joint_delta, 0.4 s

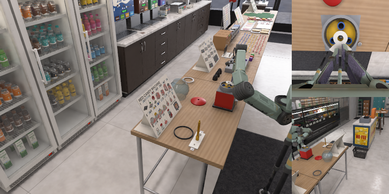R joints -40 121 57 103 50 110 -79, 565 -147 231, 0 0 -100, 0 -100 0, 7. Torso joints 567. Base. Camera 409 1404 998, 44 -73 -53, -87 -50 -3

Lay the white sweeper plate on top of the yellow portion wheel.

R494490503519505486495493 B500500500
